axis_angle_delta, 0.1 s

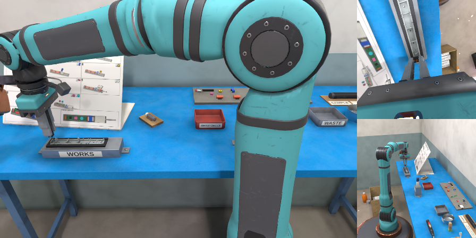R 309 535 77, 0 0 -100, -100 -1 0, 14. Camera -250 168 460, 85 1 -53, 1 -100 0

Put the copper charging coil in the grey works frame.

position: -0.2 -0.1 -0.2; rotation: -0.12 0.12 0.99 0.5; gripper: 0.0
